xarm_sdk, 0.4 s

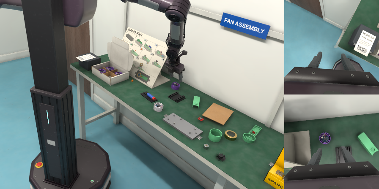R 377 -546 107, 32 -19 -93, -51 -86 0, 61. L 407 279 169, 38 -5 -92, -13 -99 0, 61. Base. Camera -1015 -651 829, 83 18 -53, 27 -96 9
right.set_servo_cartesian([377.5, -546.2, 106.9, -179.8, -22.0, -30.5])
right.set_gripper_position(472)
left.set_servo_cartesian([407.4, 279.4, 169.2, 180.0, -22.4, -7.6])
left.set_gripper_position(468)
base.move(0.0, 0.0, 0.0)

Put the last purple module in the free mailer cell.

right.set_servo_cartesian([432.9, -546.7, 75.0, -180.0, -22.1, -30.5])
left.set_servo_cartesian([408.2, 279.4, 168.9, 180.0, -22.4, -7.6])
base.move(0.0, 0.1, 0.0)
